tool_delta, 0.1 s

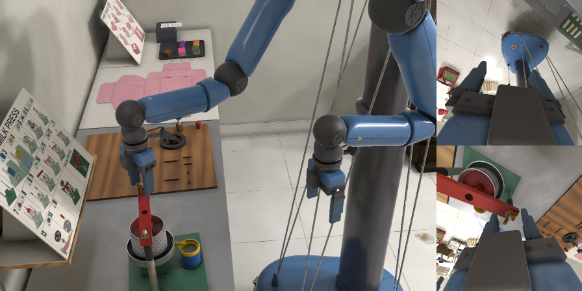R -255 874 1101, -1 100 0, -71 0 71, 50. L 220 870 983, 0 100 0, -38 0 92, 94. Base. Camera 1115, -3 57 82, 100 5 0

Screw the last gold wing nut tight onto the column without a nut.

R500500500500500447500 L500500500 B500500500
